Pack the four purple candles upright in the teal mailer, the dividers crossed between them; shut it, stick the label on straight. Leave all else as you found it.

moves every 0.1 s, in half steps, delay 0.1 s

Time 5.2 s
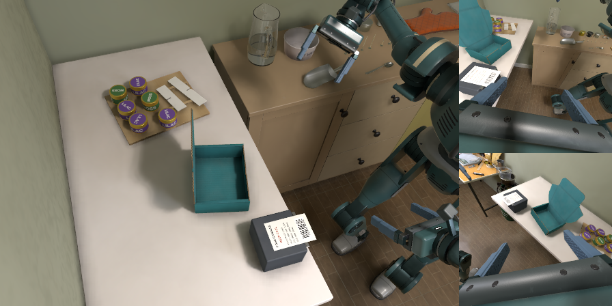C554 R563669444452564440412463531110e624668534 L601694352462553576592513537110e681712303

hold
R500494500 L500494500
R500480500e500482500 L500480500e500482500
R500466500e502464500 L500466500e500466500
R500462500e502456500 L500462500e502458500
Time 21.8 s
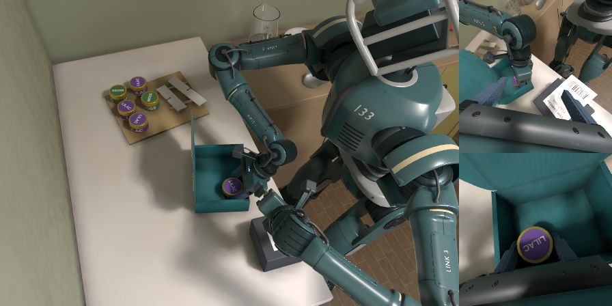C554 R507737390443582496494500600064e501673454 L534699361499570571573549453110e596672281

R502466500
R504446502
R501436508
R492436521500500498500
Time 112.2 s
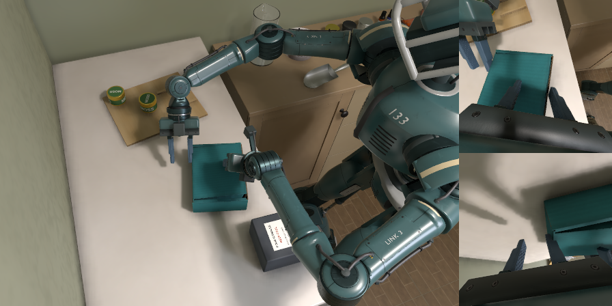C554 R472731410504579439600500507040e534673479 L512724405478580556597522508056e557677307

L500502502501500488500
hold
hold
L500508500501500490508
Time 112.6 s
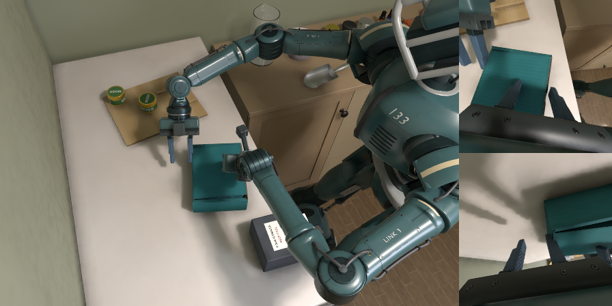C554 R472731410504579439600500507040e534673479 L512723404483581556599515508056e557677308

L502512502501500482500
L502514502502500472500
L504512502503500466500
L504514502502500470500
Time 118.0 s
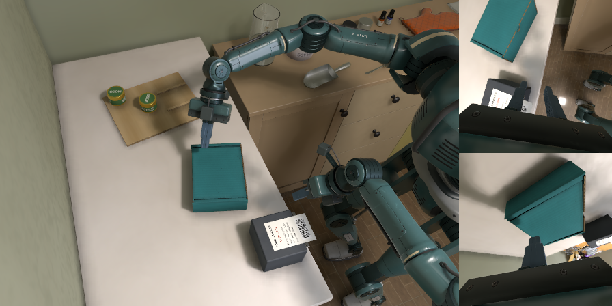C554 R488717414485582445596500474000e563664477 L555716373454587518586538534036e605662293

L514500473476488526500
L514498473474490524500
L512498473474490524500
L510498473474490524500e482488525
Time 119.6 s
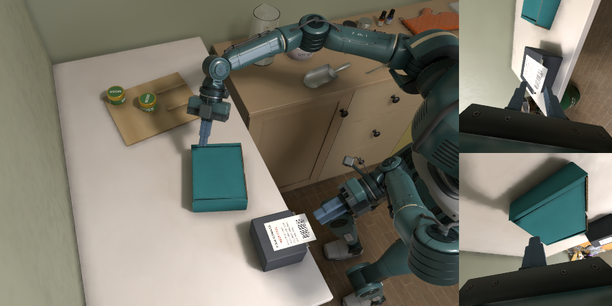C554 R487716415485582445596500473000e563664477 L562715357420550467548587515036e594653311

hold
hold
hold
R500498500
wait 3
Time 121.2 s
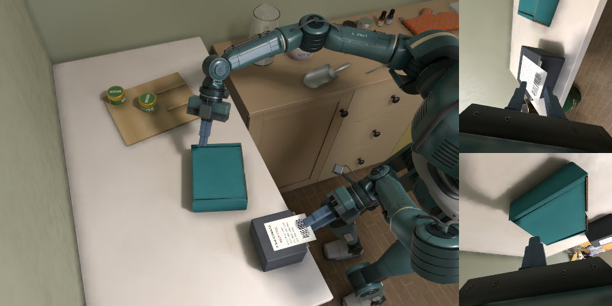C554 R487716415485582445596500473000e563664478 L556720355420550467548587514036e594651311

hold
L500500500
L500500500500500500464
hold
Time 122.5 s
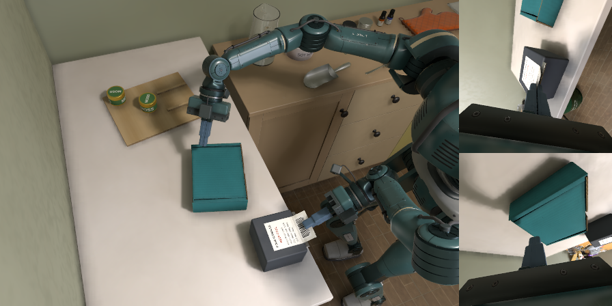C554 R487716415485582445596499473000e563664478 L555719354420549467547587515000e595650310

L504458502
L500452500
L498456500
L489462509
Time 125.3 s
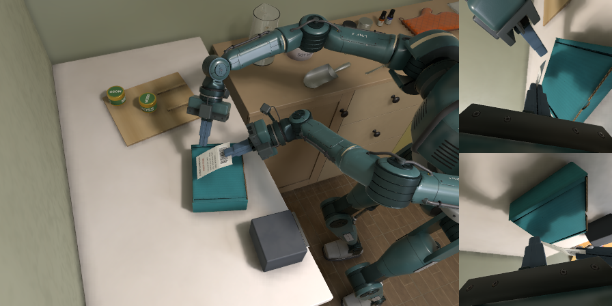C554 R487716415485582445596500473000e563664478 L504708400410540483540591504000e585657349

L504528498500502502500
R501504492 L506530499
R501508484 L510530499
R502512470 L514528501
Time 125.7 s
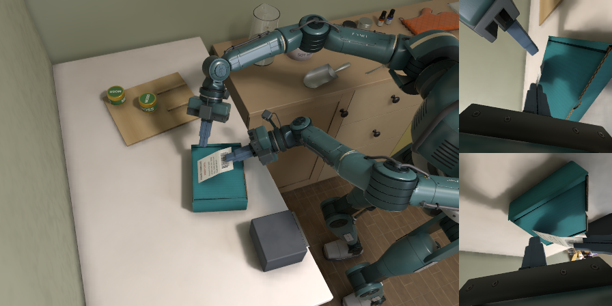C554 R487717414485582445596500473000e563665477 L505714400410539483539592503000e585660348

R501516462 L514528501
R501520458 L514530501
R501520458 L510530501
R503518460 L508524503
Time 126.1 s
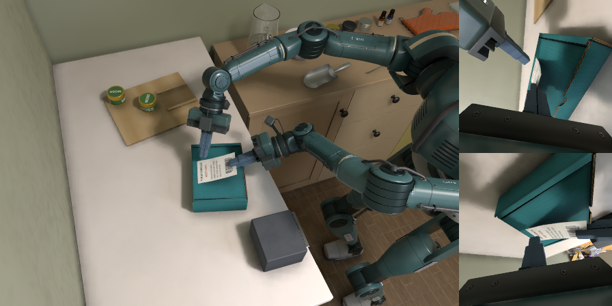C554 R488721405485582445596500473000e562667471 L508720400410539483539592503000e585664349

R503518464 L504516500e501500506
R502520472e496504476 L502508500e501498506
R502520480502498500500
R499516490
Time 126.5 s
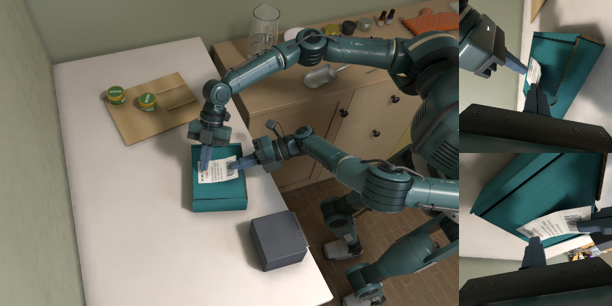C554 R488725399485582445596500473000e561668466 L508722400410539483539592503000e585664350

R500520496500500500500
R498514500
R500512500
hold
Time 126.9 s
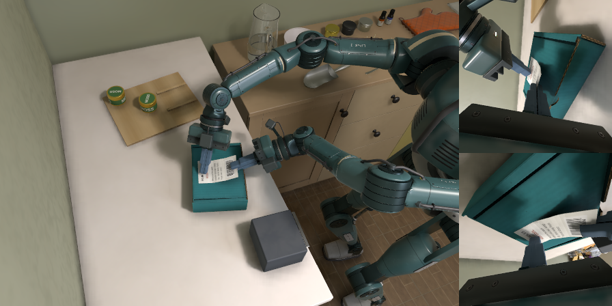C554 R488726398485582445596500473000e561669465 L508722400410539483539592504000e585664350

hold
L502502500500502498511
hold
R500512500 L500500500500500500500
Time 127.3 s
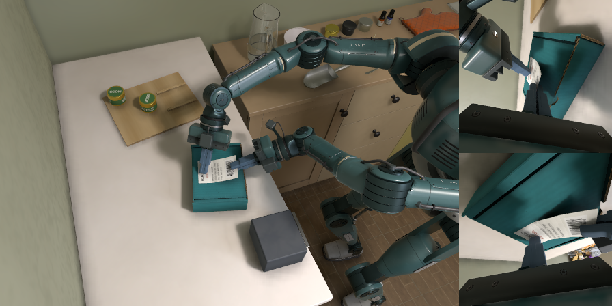C554 R488727398485582445596500473000e561669465 L509723400410540484540592503010e585664349

hold
L502498500
L512496503
L522490502
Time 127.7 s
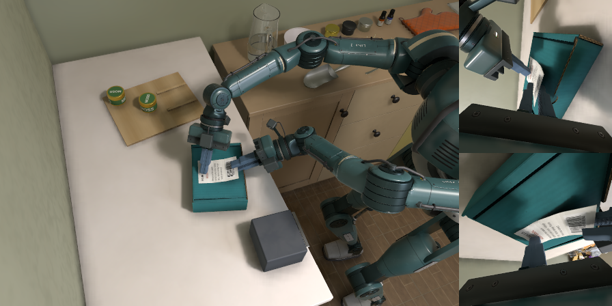C554 R488727398485582444596500473000e561669466 L510722401410540484540592504011e585664349

L532484501
R500508500 L535478491
R500500500 L532474477
R506490500 L525472462
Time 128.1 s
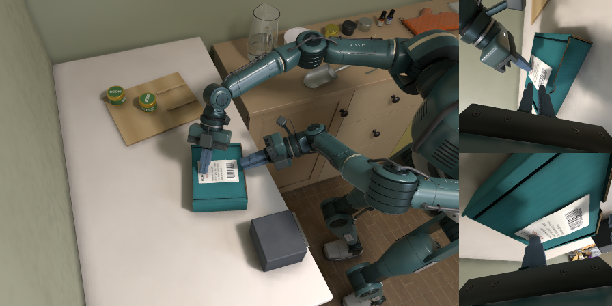C554 R488726398485582445596500473000e561669465 L517717399410540484540592503011e585659345

R516480501 L522470454
R530480504 L520468449500500500519
R544492504 L520468449
R544506504 L518474455
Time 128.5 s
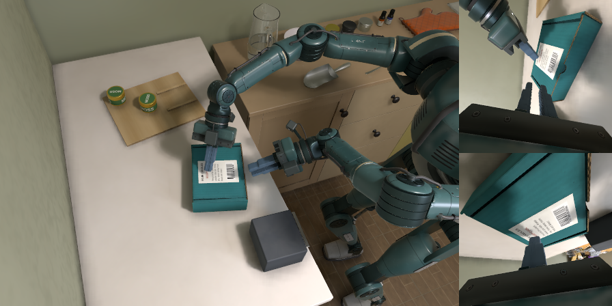C554 R494724399485582445596500473000e562666473 L522711388410540484540592504024e587652334

R528516502 L515480465
R512520501 L508488479
R502520500
R500508500 L500500498
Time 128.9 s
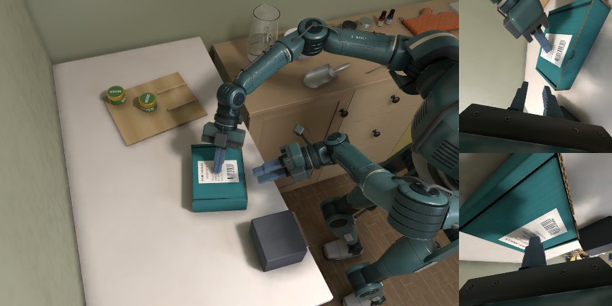C554 R498727399485582445596500473000e563667476 L524708383410540484540592504030e588649329

R500494500
R508486501e501484506
R520482502e505478516
R534486503e510480529
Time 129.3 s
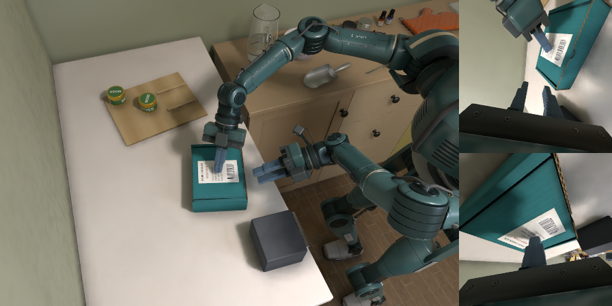C554 R500724399485582445596500473000e564664478 L524708383410540484540592504030e588648329

R546498506e513486537
R540504503e510486527
R522516502e503500510
R506520500 L500500500
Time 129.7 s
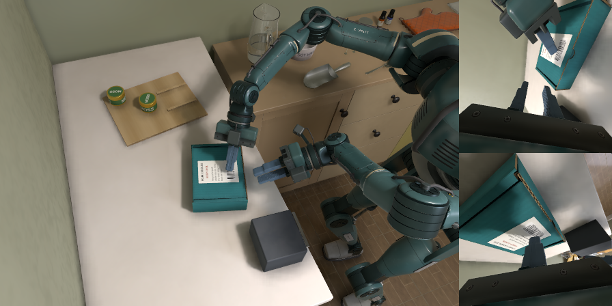C554 R507725400484582445596500473000e565662483 L524708383410540484540592504030e588649329

R502518500
hold
R500496500
R500484502
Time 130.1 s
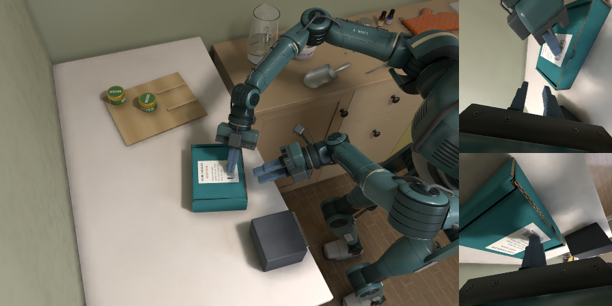C554 R507727400485582445596500473000e565663484 L524708383410540484540592504030e588649329

R498466504
R493458511
R484458525
R477460538
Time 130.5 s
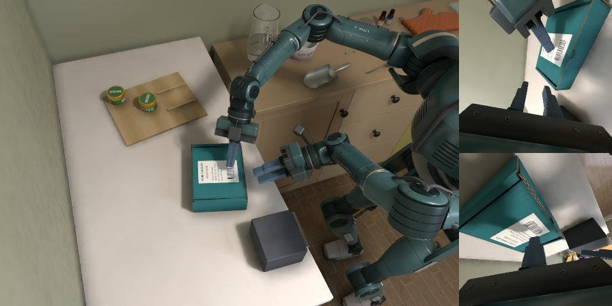C554 R506719403485582445596500473000e566660485 L524708383410540484540592504030e588649329

R472458546
R470458550500500500540e507486513
R470460552e507484511
R472466544
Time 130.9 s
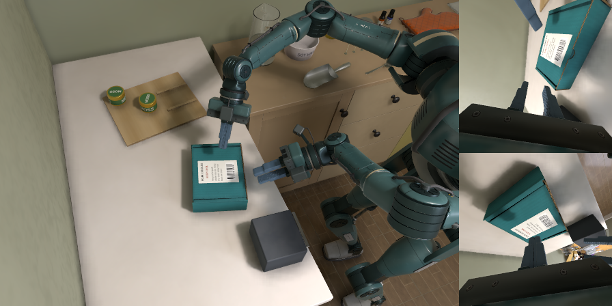C554 R499710413485582445596500473008e568658488 L524708383410540484540592504030e588649329

R479474532
R488484519
R495494508
R498500502
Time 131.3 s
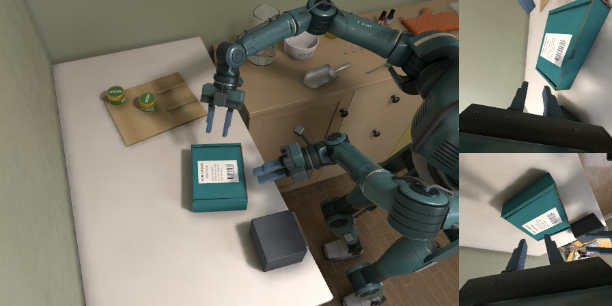C554 R497707418485582445596500473040e568657489 L524708383410540484540592504030e588649329

hold
R500500500
hold
hold
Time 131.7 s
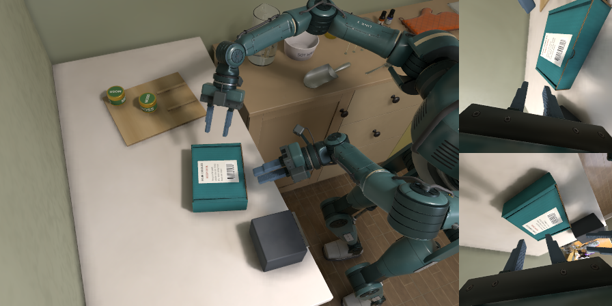C554 R497707418485582445596500473040e568657489 L524708383410540484540592504030e588649329

hold
hold
hold
hold
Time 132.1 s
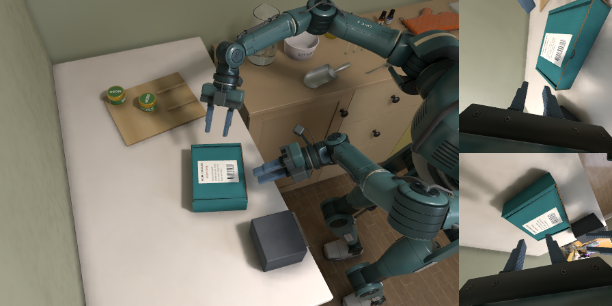C554 R497707418485582445596500473040e568657489 L524708383410540484540592504030e588649329

done
